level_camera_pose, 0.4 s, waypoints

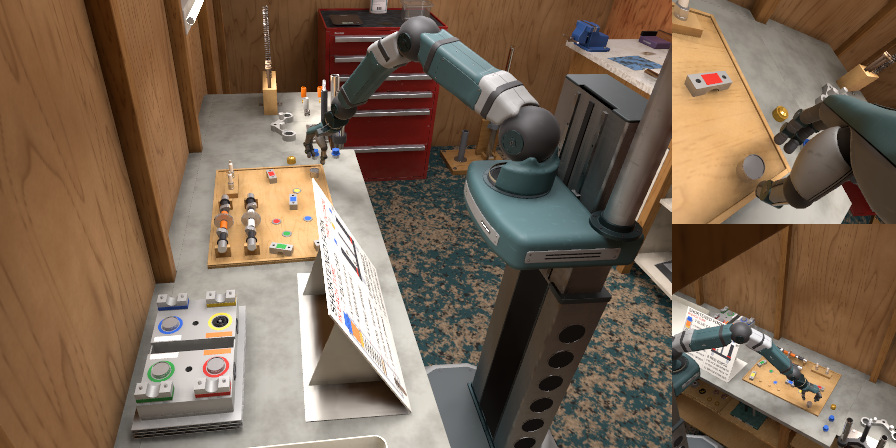R -47 764 1448, 0 100 0, -62 0 79, 46, tips 15 16 124, 24 77 126, 7 77 126. Base. Camera 846, 1 58 81, 100 -2 0
R488691612500600500438500579046t500500500i500500500m500500500 B500500500

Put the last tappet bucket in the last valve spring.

R486703612500600500437500578046i499500500
